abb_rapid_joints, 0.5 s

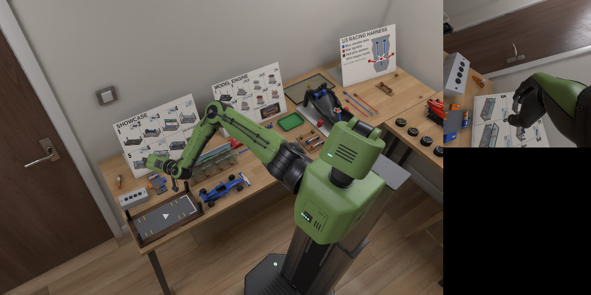R joints -48 83 92 -69 92, 277 -713 204, -28 -65 -71, 68 -66 34, 34, tips 15 23 125, 23 71 125, 7 71 126, -10 40 66. Torso joints 834. Base. Camera 654 202 1447, -41 -49 -77, -76 65 0
MoveAbsJ [-47.7,83.3,92.5,-69.3,92.4], vmax, fine, tool0;
g_MoveTo 33.6;
Set_thumb [15.5,22.7,124.5];
Set_index [23.4,71.2,125.3];
Set_middle [6.5,71.4,125.6];
Set_ring [-9.9,40.3,65.5];
Set_torso [834.2];
Set_base [0.0,0.0,0.0];

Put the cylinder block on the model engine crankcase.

MoveAbsJ [-48.1,84.0,92.8,-70.1,92.9], vmax, fine, tool0;
g_MoveTo 33.8;
Set_thumb [15.7,23.2,124.5];
Set_index [23.4,70.8,126.0];
Set_ring [-9.9,40.6,65.0];
Set_torso [776.4];
